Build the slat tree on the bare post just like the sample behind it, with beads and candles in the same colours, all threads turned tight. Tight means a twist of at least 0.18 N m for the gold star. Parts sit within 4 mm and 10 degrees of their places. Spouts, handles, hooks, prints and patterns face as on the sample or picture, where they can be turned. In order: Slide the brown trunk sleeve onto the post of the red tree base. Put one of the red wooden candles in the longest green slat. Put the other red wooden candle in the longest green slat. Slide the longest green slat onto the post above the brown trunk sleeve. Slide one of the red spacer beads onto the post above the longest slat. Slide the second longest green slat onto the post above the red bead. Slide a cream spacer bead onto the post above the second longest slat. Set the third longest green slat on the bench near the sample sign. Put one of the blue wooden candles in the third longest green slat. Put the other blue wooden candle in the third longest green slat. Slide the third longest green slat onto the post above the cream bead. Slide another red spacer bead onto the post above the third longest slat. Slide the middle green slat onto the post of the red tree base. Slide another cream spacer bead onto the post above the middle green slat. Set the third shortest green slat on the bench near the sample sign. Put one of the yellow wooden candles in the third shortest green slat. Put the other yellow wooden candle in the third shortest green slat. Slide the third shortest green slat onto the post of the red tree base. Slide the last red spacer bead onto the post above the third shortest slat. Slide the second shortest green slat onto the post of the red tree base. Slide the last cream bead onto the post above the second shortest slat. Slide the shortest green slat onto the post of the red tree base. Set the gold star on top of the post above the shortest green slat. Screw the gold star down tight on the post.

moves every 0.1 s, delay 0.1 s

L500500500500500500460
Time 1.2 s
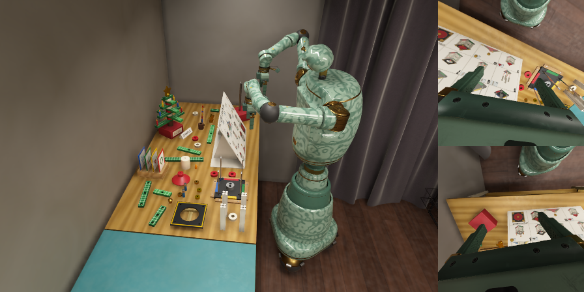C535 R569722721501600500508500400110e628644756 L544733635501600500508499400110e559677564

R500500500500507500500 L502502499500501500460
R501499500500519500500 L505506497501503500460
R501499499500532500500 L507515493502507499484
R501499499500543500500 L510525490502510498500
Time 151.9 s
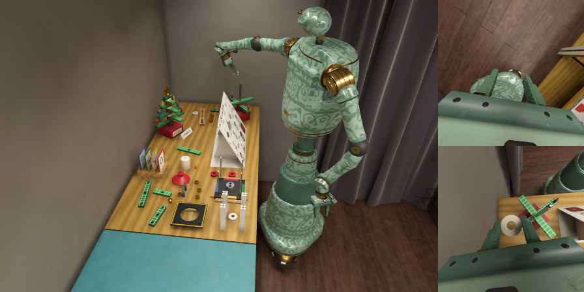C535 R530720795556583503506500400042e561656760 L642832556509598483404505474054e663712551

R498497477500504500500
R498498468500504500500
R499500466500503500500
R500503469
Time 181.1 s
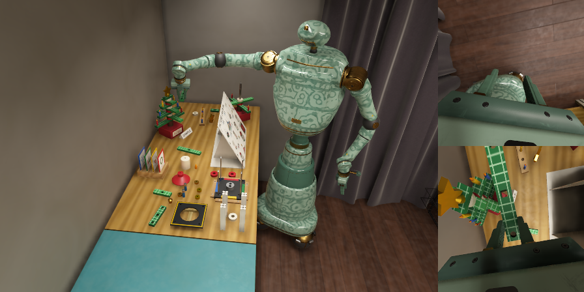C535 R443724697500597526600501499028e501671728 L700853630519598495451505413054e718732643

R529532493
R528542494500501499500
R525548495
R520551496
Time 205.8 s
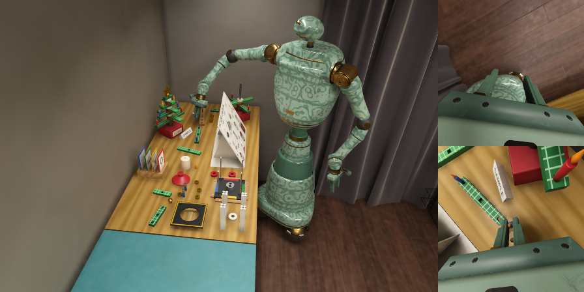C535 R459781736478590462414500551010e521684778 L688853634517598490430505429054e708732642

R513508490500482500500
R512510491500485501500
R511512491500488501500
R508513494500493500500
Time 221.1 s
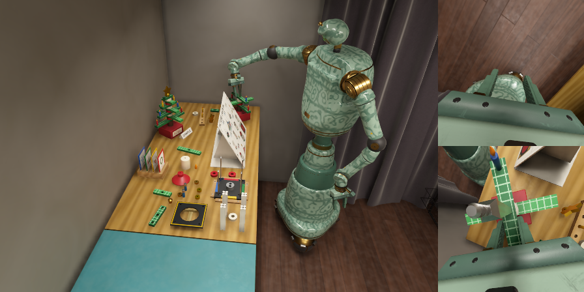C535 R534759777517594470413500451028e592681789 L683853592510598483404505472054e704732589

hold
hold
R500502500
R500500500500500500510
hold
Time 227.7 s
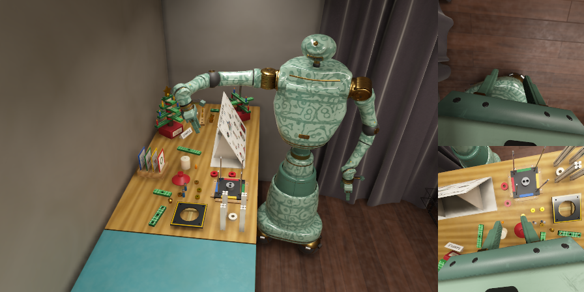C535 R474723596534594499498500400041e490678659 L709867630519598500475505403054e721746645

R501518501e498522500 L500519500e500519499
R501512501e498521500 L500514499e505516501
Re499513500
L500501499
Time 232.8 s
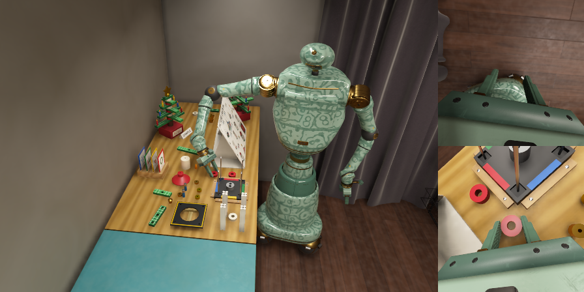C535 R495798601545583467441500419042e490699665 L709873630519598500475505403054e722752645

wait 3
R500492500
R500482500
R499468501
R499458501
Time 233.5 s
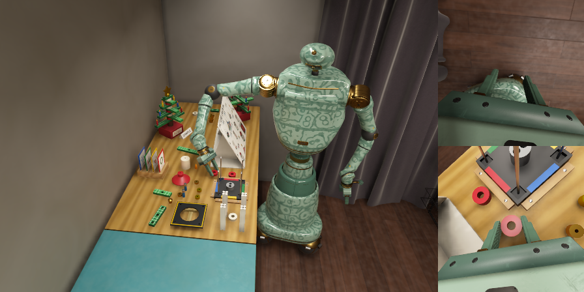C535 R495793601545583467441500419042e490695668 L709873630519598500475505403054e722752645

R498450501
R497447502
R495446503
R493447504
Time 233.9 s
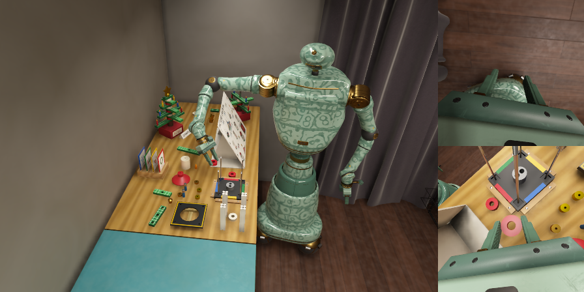C535 R494772602545583467441500420042e491688679 L709873630519598500475505403054e722752645

R490447505
R486448506
R483450507500502499500
R479451508500506499500e505495513
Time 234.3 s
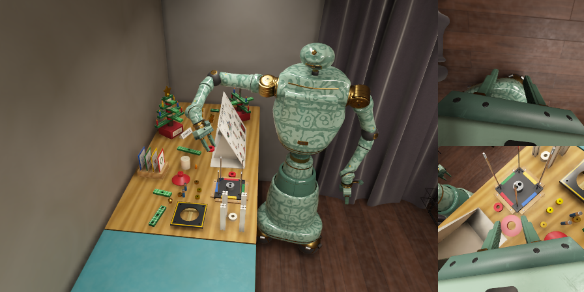C535 R489750604544583467440500420042e493683686 L709873630519598500475505403054e722752645

R475453511500511499500e506497515
R471456513500515500500
R469460516500517500500
R466464519500518500500
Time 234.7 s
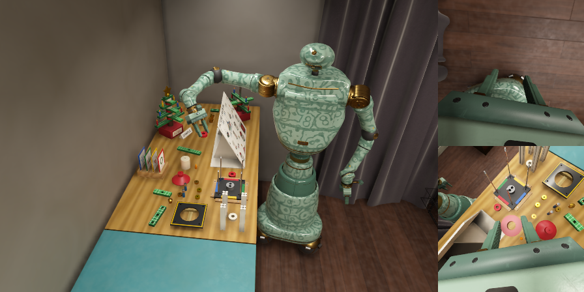C535 R477731609538583459427500432042e496681692 L709873630519598500475505403054e722752645

R465468525500518500500
R467473532500517500500
R472480539500517500500
R478486543500517500500e517497526
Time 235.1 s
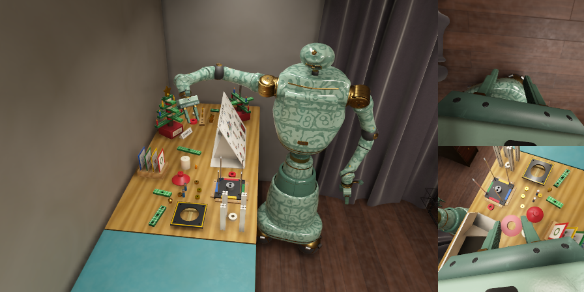C535 R463718620526583451412500453042e500678700 L709873630519598500475505403054e722752645

R487491544500515500500
R493495544500512500500
R499499540500508500500
R502501534500504500500
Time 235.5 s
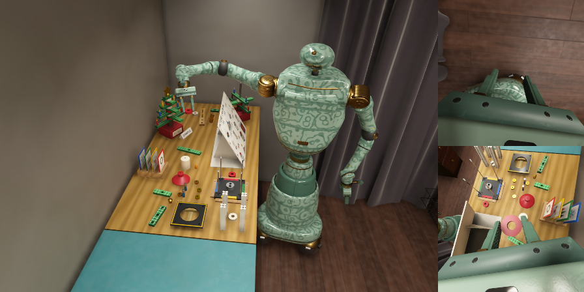C535 R457714639515583446404500472042e509677711 L709873630519598500475505403054e722752645

R503501525
R502501517
R501501508
hold
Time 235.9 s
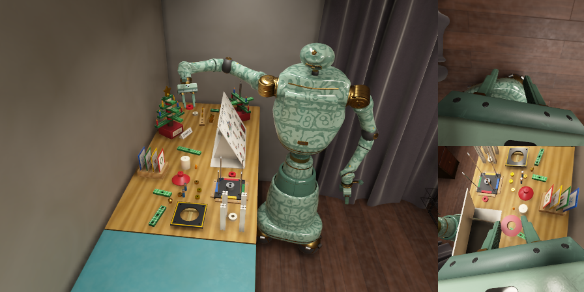C535 R458715648514583446403500474042e512676715 L709873630519598500475505403054e722752645

hold
hold
B500501497
B498503490
B496506479
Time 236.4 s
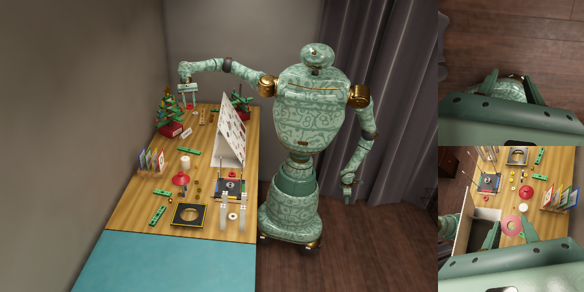C535 R458715650514583446403500475042e513676717 L709873630519598500475505403054e722752644

B495509467
B494512456
B492514446
B491516438
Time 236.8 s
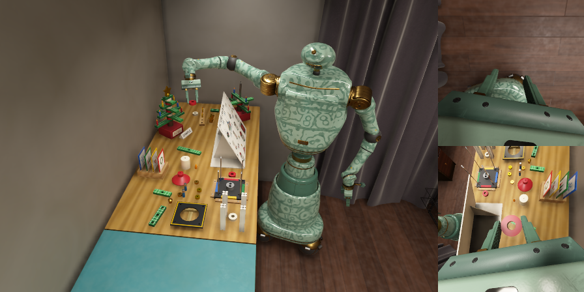C535 R463715669508583445401500485042e527676732 L711873622519598498465505407054e725752634

B490519431
B489521426
B488521422
R501499500 B489521420
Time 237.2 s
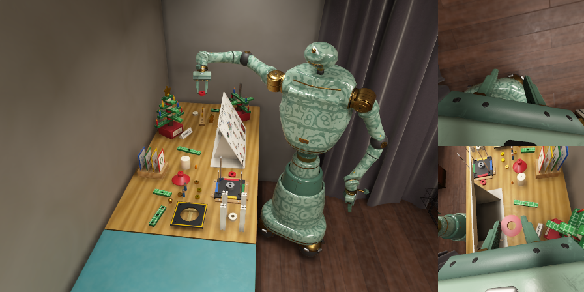C535 R478715705497583444400500506042e554676754 L711873608518598494446505416054e727752616

B489522420
B489522422
B489521425
B490519430
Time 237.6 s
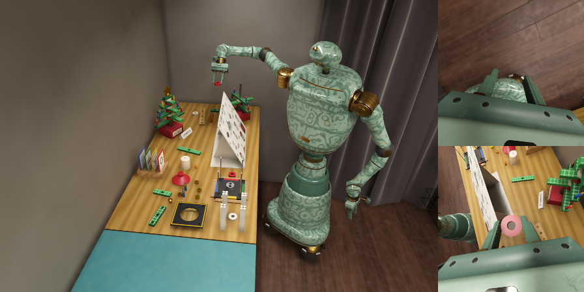C535 R504715740484583446404500529042e589676770 L707873592516598490428505431054e725752596

B491517437
B492514445
B493512454
B494509465
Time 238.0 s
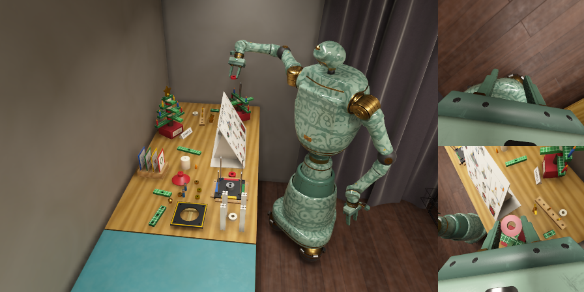C535 R526715761475583450410500544042e610676776 L702873582514598487418505443054e721752585

B496507476
B498503488
hold
hold
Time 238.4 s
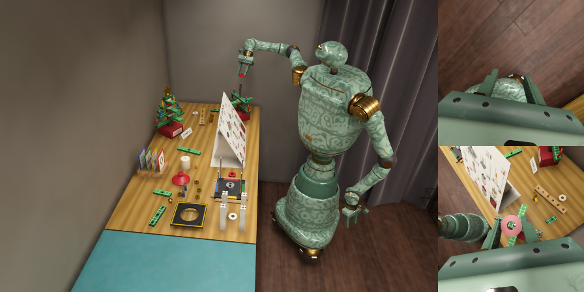C535 R538715770471583452414500551042e623676778 L699873577513598486414505450054e719752579

hold
hold
R502499500
R507501503
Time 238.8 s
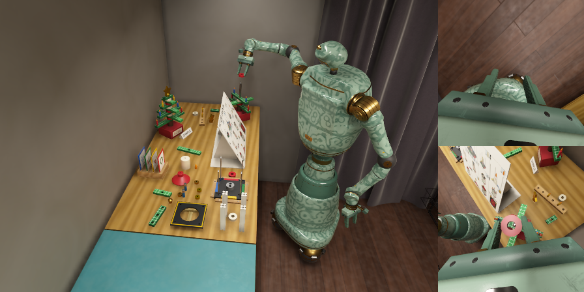C535 R537715770472583452414500551042e623676778 L699873578513598486414505450054e719752579

R513504506500499500500
R519509509
R521513511
R516514509
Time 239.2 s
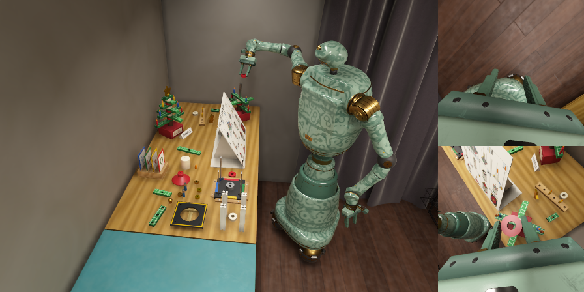C535 R543718773472583451414500550042e628676778 L699873578513598486414505450054e719752579

R509512505
R503507501
hold
hold
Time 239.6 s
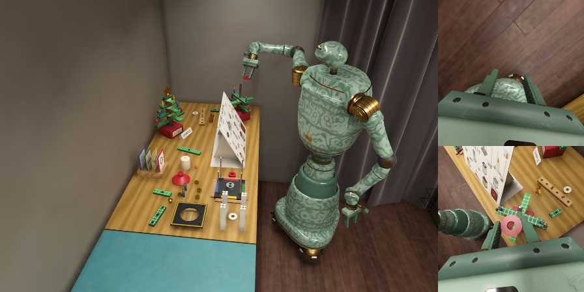C535 R547722775472583451414500550042e630677778 L699873578513598486414505450054e719752579

hold
hold
R493500497
R486500493
R480501490
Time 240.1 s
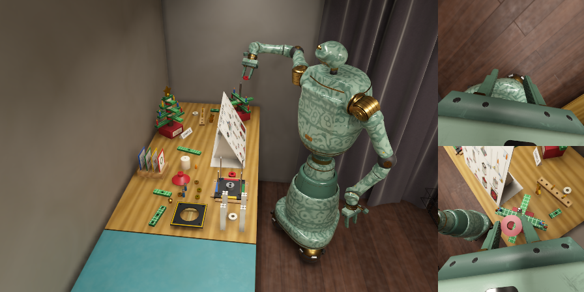C535 R544722773472583451413500550042e628677778 L699873578513598486414505450054e719752579

R477502488e482506502
R482505491
R489508495
R496510498
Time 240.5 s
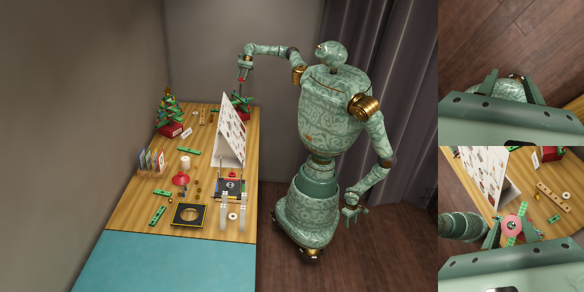C535 R536724770472583451413500550042e622679778 L699873578513598486414505450054e719752579

R499511499
R500511499
R500511500
R500514500
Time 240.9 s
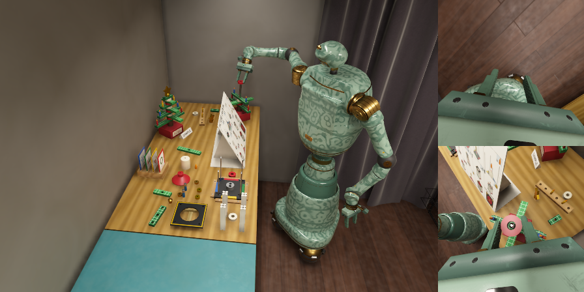C535 R536729769472583451413500550042e622681778 L699873578513598486414505450054e719752579

R500517500
R500524500
R500532500
R500536501e498514500
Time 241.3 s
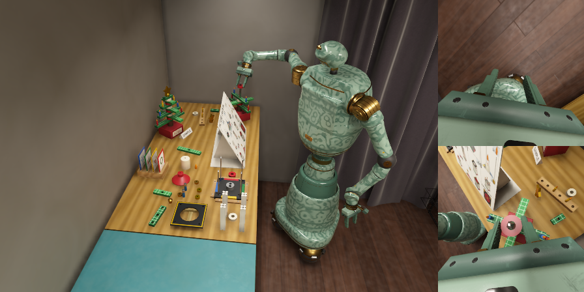C535 R536740769472583451413500550042e621684779 L699873578513598486414505450054e719752579

R500535501e496514500
R500530500e496511500
R500524500e496509500
R500517500501500500500
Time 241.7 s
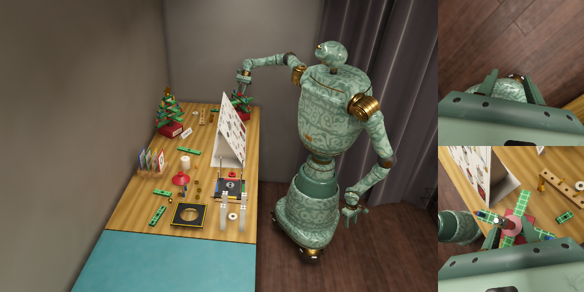C535 R536753769472583451413500550042e619689778 L699873578513598486414505450054e718752579

R500512501
R501506500
R501502500
hold
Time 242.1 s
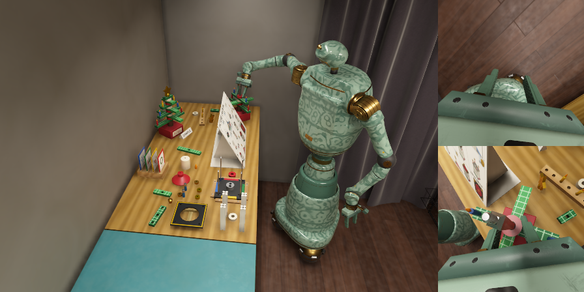C535 R536755769472583452413500550042e619690778 L699873578513598486414505450054e718752579

hold
R501501500
R501500500500500500512
hold
hold
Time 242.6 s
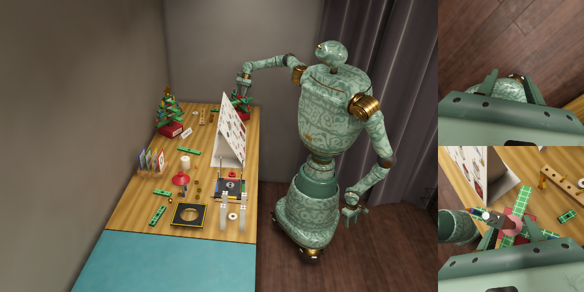C535 R536756769472583452413500550054e619690778 L699873578513598486414505450054e718752579

hold
R500498501
R502493504
R505486508
R508476512
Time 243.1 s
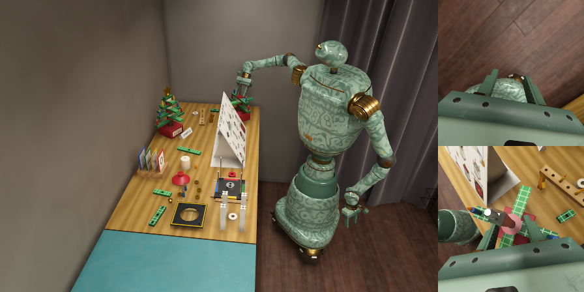C535 R537753771472583452413500550054e620689779 L699873578513598486414505450054e718752579

R509468513
R506460509
R502453502e505484499
R499448498e502485499
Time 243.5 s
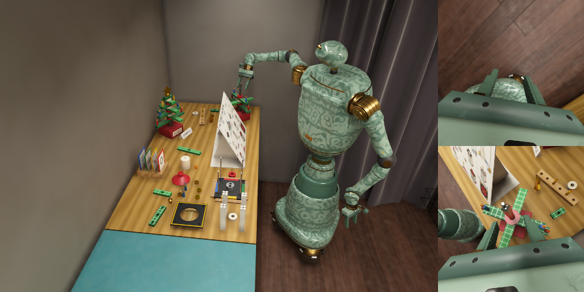C535 R539736775472583452413499550054e623682778 L699873578513598486414505450054e719752579

R498446496e499485499
R497445494500503499500
R495446492500506499500
R493447489501510499500
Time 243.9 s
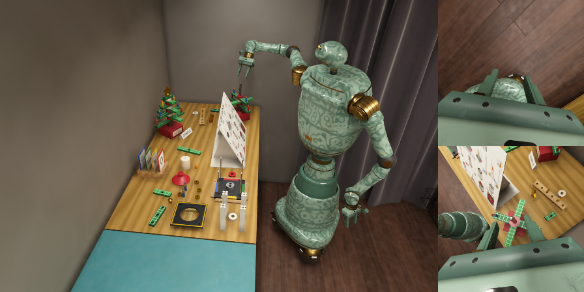C535 R538713773470584454416500554054e623674778 L699873578513598486414505450054e719752579

R490449486501514499492
R487456483501517498500e496489498
R485465479501518498500e494491498
R482477475502519498500e491492498
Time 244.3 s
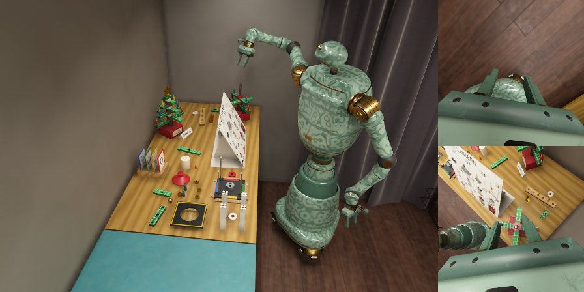C535 R533695766463586464430500572046e622668777 L699873578513598486414505450054e719752579

R481487472502519497500e488495499
R480498471501519497500e486497499
R480509473501519498500e485499499
R482519476501519498500e486503500
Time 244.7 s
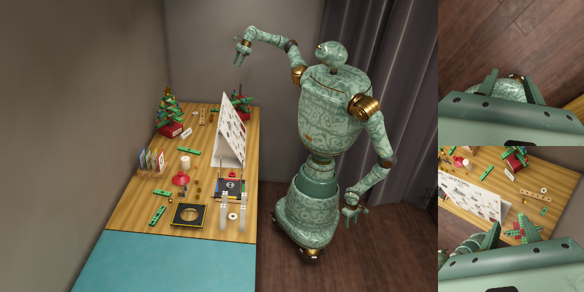C535 R525694754458588478453500588046e616666776 L699873578513598486414505450054e719752579

R485526479501518497500
R488531483500519497500
R491534486500519497500
R493533489500518497500
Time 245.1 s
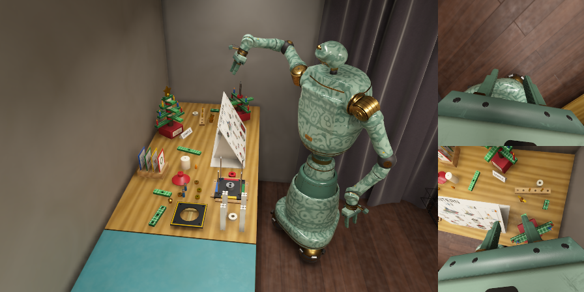C535 R519706747457590491479500598046e610668776 L699873578513598486414505450054e719752579

R495531492500516497500
R496527494500514498500
R497522496500511498500
R499516498500508499500
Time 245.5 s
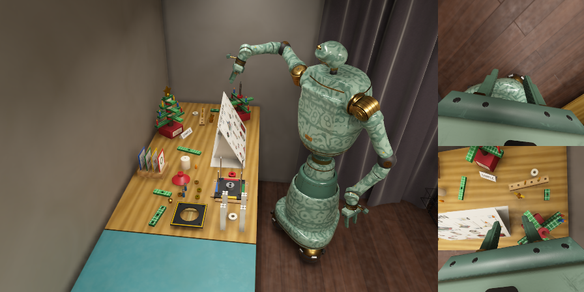C535 R517718744460592500499500600046e605669775 L699873578513598486414505450054e719752579

R499510499500505499500
R500504499
R500501500500501500500
hold
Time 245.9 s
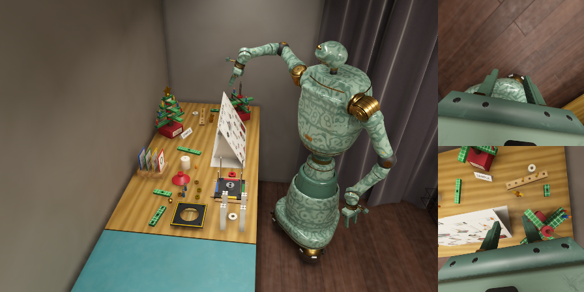C535 R517721744460592501504500600046e604669775 L699873578513598486414505450054e719752579

hold
B500500501
B502497507
B506493520
B510489535
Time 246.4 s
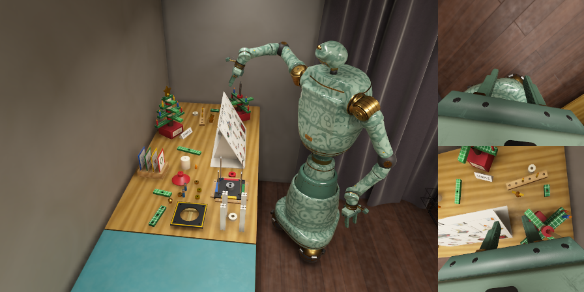C535 R517720743460592501503500600046e603669775 L700873578513598486414505449054e719752580

B513484548
B517481559
B520478568
B521477573
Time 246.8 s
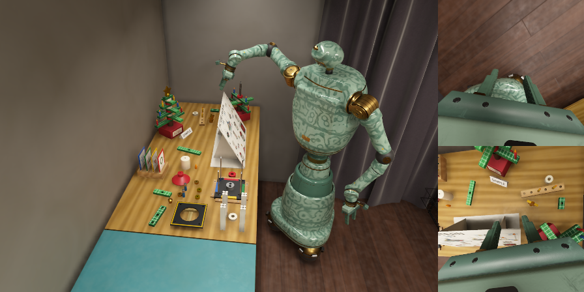C535 R495721722460592495488500599046e571669765 L702873588515598488423505436054e721752595

B521476575
B521477574
B520478570
B518480563
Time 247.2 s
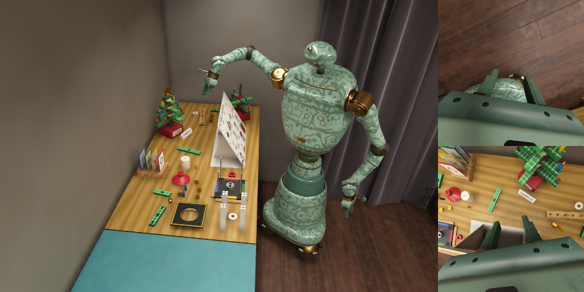C535 R474721692462592487469500595046e544669751 L703873600517598492437505423054e720752608

B515483552
B511486540
B507491526
B503496512
